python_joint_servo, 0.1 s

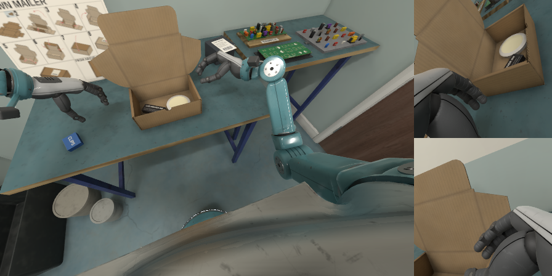R joints 36 15 4 107 65 -67 26, 595 -146 917, 10 88 -46, 98 -1 21, 26, tips 15 27 124, 21 67 126, 4 68 126. L joints 64 40 -28 95 73 -83 -21, 592 224 883, 4 -4 -100, -59 80 -6, 69, tips 15 -5 124, 21 -88 126, 4 -89 125. Torso joints 184. Base. Camera 187 -22 1219, 48 -17 -86, -33 -94 0
right.servo_j([0.621, 0.262, 0.068, 1.862, 1.127, -1.177, 0.452])
right.gripper.move(0.026)
right.move_thumb(0.015, 0.027, 0.124)
right.move_index(0.021, 0.067, 0.126)
right.move_middle(0.004, 0.068, 0.126)
left.servo_j([1.112, 0.694, -0.496, 1.649, 1.281, -1.454, -0.374])
left.gripper.move(0.069)
left.move_thumb(0.015, -0.005, 0.124)
left.move_index(0.021, -0.088, 0.126)
left.move_middle(0.004, -0.089, 0.125)
torso.move(0.184)
base.move(0.000, 0.000, 0.000)

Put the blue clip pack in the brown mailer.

right.move_thumb(0.015, 0.026, 0.124)
left.servo_j([1.061, 0.797, -0.430, 1.565, 1.411, -1.478, -0.607])
left.move_thumb(0.015, -0.004, 0.124)
left.move_index(0.021, -0.089, 0.126)
